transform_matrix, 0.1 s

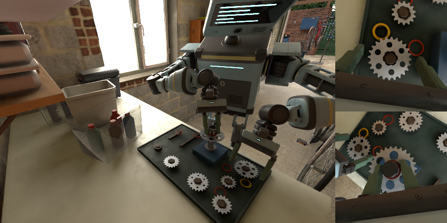R 535 59 128, 48 30 -83, 53 -85 0, 34. L 562 199 36, 53 -19 -83, -34 -94 0, 100. Base. Camera 1036 187 480, -74 -49 -46, -53 85 -5
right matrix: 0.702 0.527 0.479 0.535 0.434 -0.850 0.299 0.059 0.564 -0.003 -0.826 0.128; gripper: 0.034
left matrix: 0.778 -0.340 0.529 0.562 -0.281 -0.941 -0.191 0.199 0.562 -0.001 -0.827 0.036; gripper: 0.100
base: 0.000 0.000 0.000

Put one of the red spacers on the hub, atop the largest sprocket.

right matrix: 0.702 0.527 0.478 0.535 0.434 -0.850 0.299 0.059 0.564 -0.003 -0.826 0.128; gripper: 0.045
left matrix: 0.778 -0.340 0.529 0.562 -0.281 -0.941 -0.191 0.199 0.562 0.000 -0.827 0.036; gripper: 0.074
